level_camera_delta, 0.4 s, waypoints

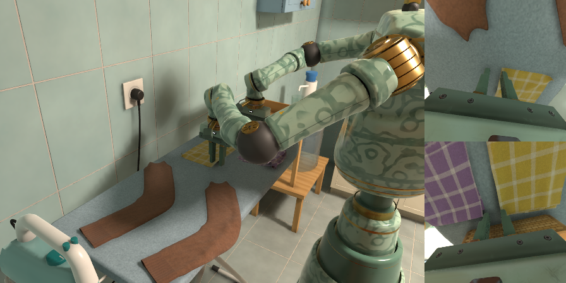R 161 510 1092, 0 100 1, -82 -1 57, 24. L 28 507 897, 0 100 2, -82 -1 57, 24. Base. Camera 1416, 1 44 90, 100 -3 0

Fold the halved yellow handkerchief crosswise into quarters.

R487446490500552503504 L460444540500552500504 B500500500
